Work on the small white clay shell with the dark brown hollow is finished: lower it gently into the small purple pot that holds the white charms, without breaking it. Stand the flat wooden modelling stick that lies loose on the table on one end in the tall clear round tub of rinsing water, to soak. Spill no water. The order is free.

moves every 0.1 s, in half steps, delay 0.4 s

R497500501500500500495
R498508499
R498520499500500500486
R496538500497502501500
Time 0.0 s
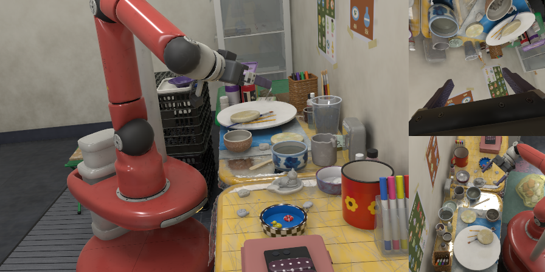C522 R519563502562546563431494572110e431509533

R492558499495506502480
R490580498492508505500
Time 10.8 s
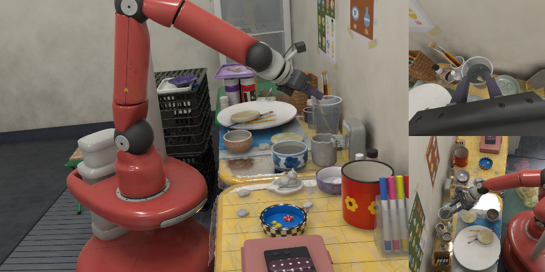C522 R569590543571563532542499409036e447510530

R464468488499496502500
R447462487498490506504
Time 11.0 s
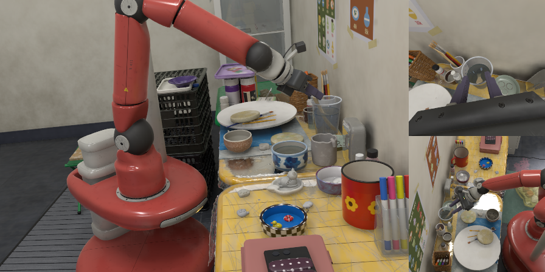C522 R569590543571563532542499409036e447510530

R424474493494476511500
R404492500489462517505
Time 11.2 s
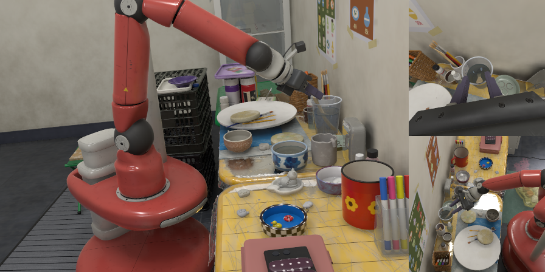C522 R567588543571563532542500409036e444510531

R394508503486456520500
R391520506484454520500
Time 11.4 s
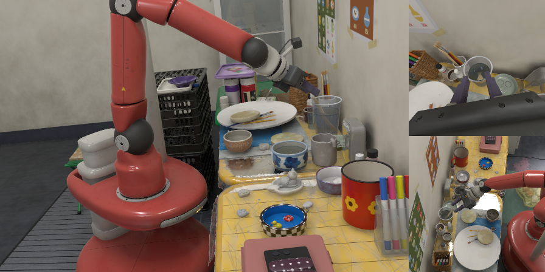C522 R563584541570564533544500410036e439509534

R389530510482454519500
R391538510480454518504
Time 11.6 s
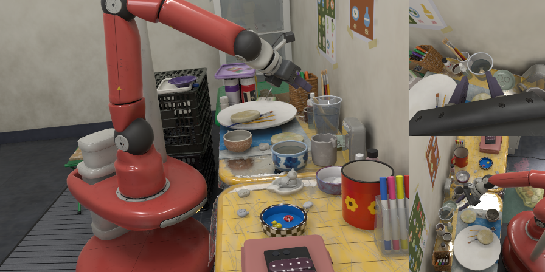C522 R554582541563568539553499415042e433509536

R393544511481454516500
R398548515480454514500
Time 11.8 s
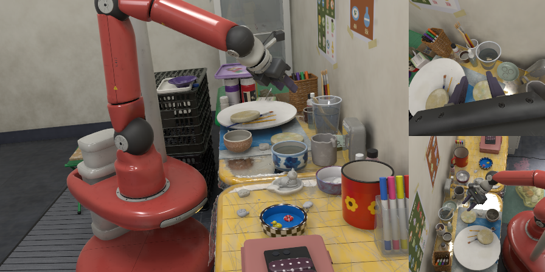C522 R543583541551574544567499425042e429509538

R408554517479454511500
R421556517479458509500
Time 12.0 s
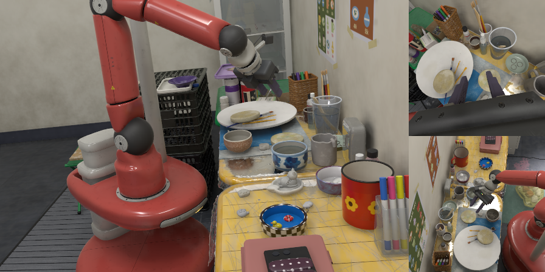C522 R531586542538580546578499438046e426509540

R441552514485472507500
R463544514490484503500
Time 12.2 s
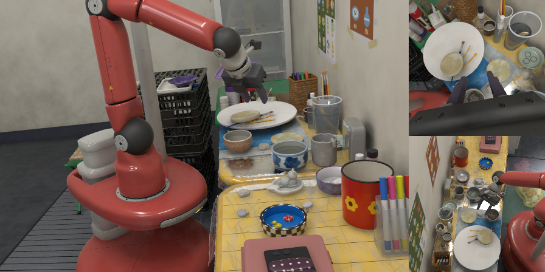C522 R520591543526585545588499452046e423509542

R480534514
R490522509499498502500
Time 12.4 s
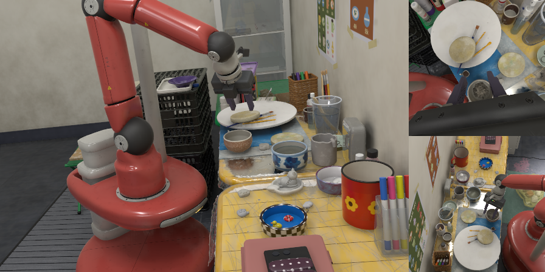C522 R511597545515590542595499467046e421510543

R494512504
R497506501
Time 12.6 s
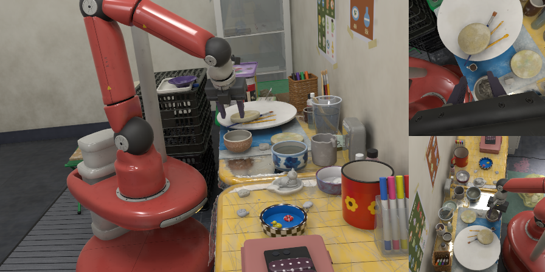C522 R505602546510592538597500476046e420510544

hold
R498502499
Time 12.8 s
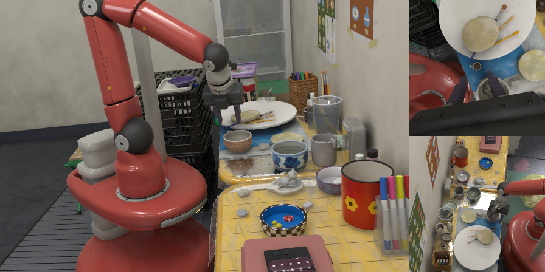C522 R504605548509592538597500478046e420510543

hold
hold
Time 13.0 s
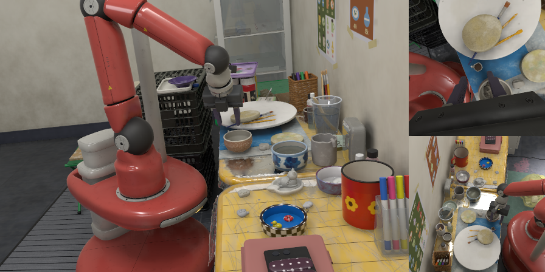C522 R504606548508592538597500478046e421510543

R498512506
R500526513
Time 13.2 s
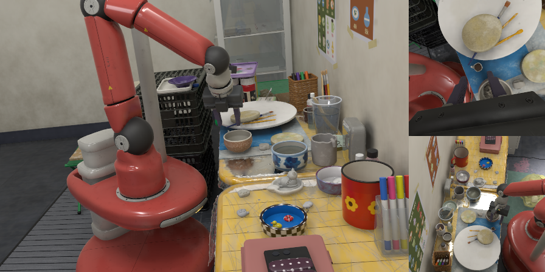C522 R504607548508592538597500478046e421510543

R501536515
R502538518
R501536515
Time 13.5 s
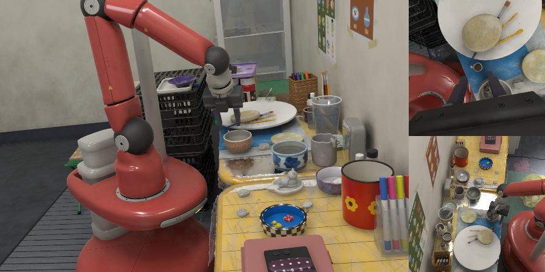C522 R504607548508592538597500478046e421509543

R500532513
R498526510
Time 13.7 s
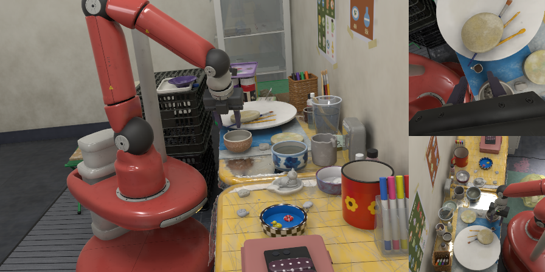C522 R504610550508592538597500478046e424509542

R500518506
R499508504
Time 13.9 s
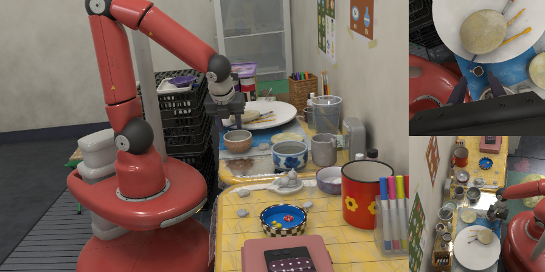C522 R505615552508592538597501478046e427509540

R497502501
hold
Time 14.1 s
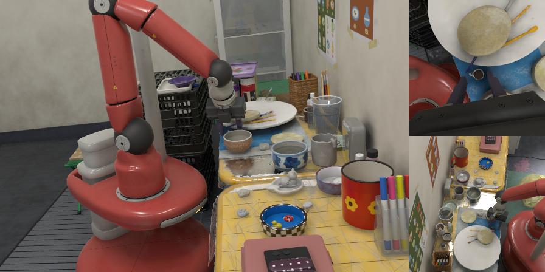C522 R505618553508592538597501478046e429509539

R498500499500500500497
R498500499500500500496
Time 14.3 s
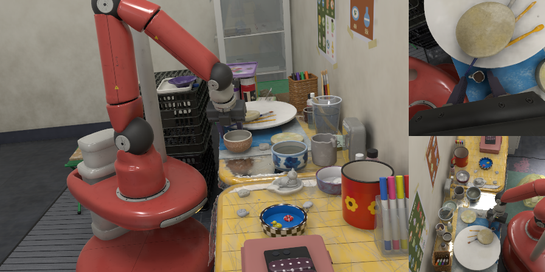C522 R505620554508592538597501478046e430509539

hold
R498502499501500498497
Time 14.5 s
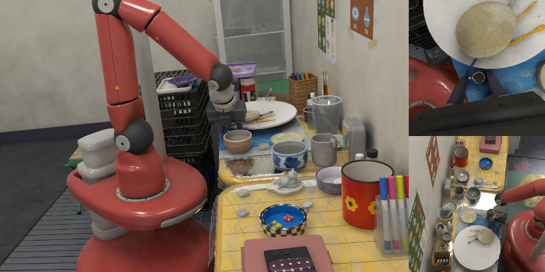C522 R505620554508592538597500478046e430509539

hold
R496500499500500500497
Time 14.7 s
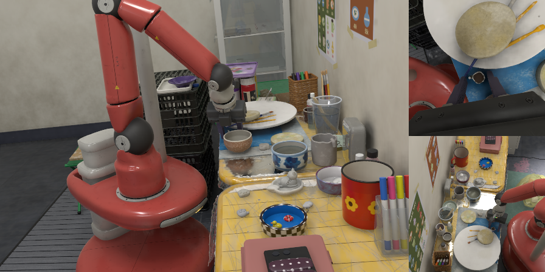C522 R505620554508592538597500478044e430509539

hold
R498500499500500500497
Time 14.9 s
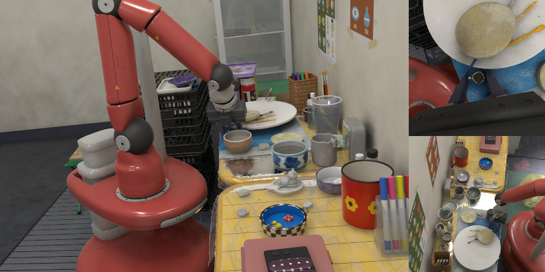C522 R505620554508592538597500478039e430509539

hold
R496502499500500500497
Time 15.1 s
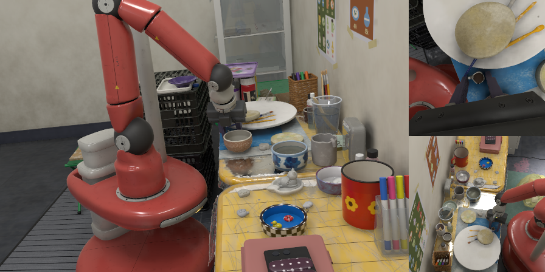C522 R505620554509592538597500478036e430509539

hold
R497500501498500499497
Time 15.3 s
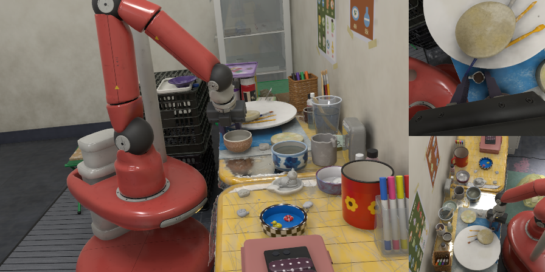C522 R505620554509592538597500478033e430509539

R497500501
R498500499500500500497
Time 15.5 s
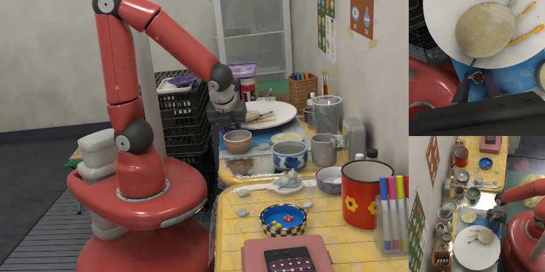C522 R505620554508592538597500478030e430509539

hold
R498500499500500500497
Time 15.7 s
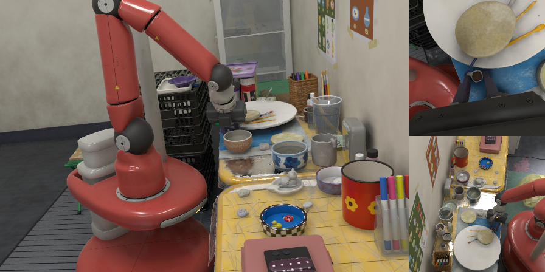C522 R505620554508592538597500477027e430509539

hold
hold
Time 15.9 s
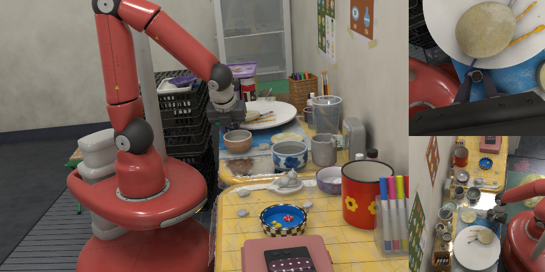C522 R505620554509592537597500478024e430509539

R496500500500500500496
R496500500500500500509
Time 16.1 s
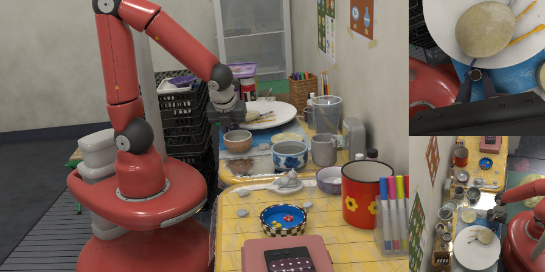C522 R505620554508592537597500478023e430509539

hold
R498502499
hold
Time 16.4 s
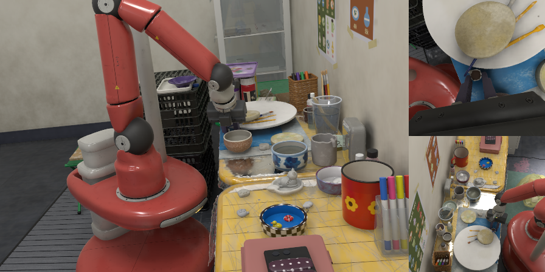C522 R505620554508592537597500478023e430509539

hold
hold
R501500496
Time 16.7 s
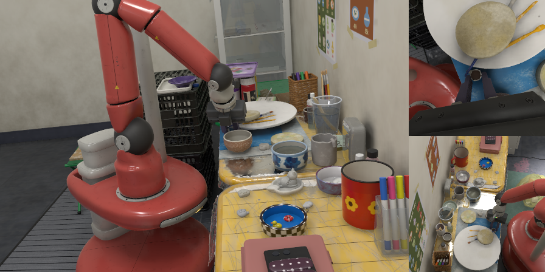C522 R505620554508592537597500478023e430509539

R505498493
R505496491
R506494489
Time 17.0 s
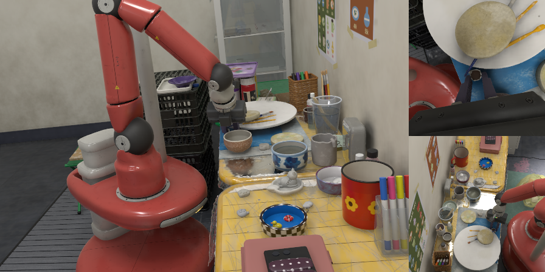C522 R505620554508592538597500478023e430509539

R506488489
R505478487
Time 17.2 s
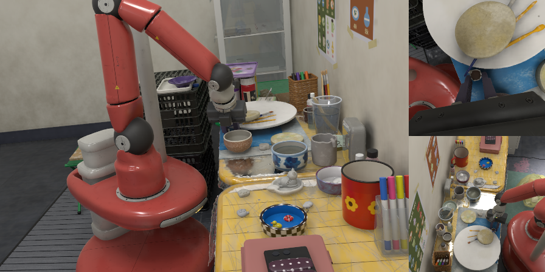C522 R505620554508592537597500478023e430509539

R508460484
R513446477500502500500
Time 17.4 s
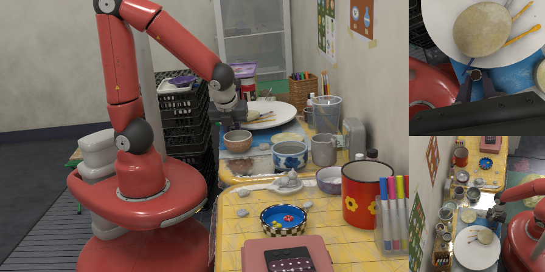C522 R507619553508592538597500478023e431509538

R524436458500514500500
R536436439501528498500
